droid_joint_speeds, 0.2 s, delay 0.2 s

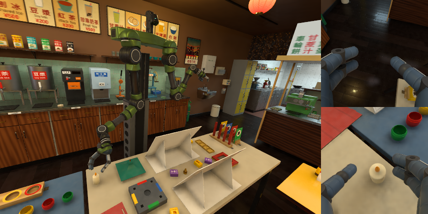R joints 86 -16 88 64 -68 19, 246 -575 100, 39 -66 -64, -85 -52 2, 55, tips 0 -37 145, 12 36 147, -12 36 147. L joints 72 13 142 30 -94 100, 264 682 571, 9 82 -56, 99 -11 0, 50, tips 0 34 146, 12 -33 147, -12 -33 147. Torso joints 817. Base. Camera 929 -825 722, -62 72 -31, 74 67 7

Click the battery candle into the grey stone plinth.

[0.00, 0.10, -0.33, 0.10, 0.14, -0.21, 0.56, 0.000, 0.000, 0.000, 0.000, 0.000, 0.000, 0.000, 0.000, 0.000, 0.00, 0.00, 0.00, 0.00, 0.00, 0.00, 0.60, 0.000, 0.000, 0.000, 0.000, 0.000, 0.000, 0.000, 0.000, 0.000, 0.000, 0.000, 0.000, 0.00]
